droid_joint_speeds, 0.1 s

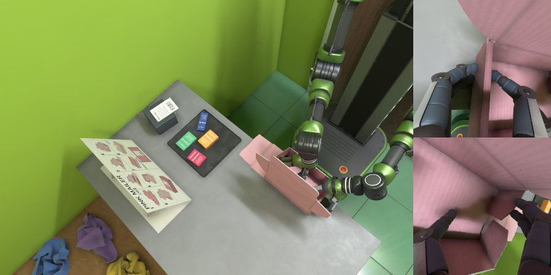R joints -26 22 79 11 -95 81, 601 -20 47, 39 -34 -85, 45 -74 50, 99, tips 0 -55 145, 12 63 145, -12 59 147. L joints 5 4 90 59 -67 65, 626 148 36, 62 -17 -77, 1 -97 22, 23, tips 0 23 145, 12 -15 145, -12 -19 146. Torso joints 654. Base. Camera 1033 159 1304, -23 -38 -90, -71 70 -12

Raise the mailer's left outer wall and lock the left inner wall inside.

[0.00, 0.00, 0.00, 0.00, 0.00, 0.00, 0.21, 0.000, 0.000, 0.000, 0.000, 0.000, 0.000, 0.000, 0.000, 0.000, -0.30, 0.02, 0.07, -0.82, 0.06, 0.23, 0.93, 0.000, 0.000, 0.000, 0.000, 0.000, 0.000, 0.000, 0.000, 0.000, 0.000, 0.000, 0.000, 0.00]
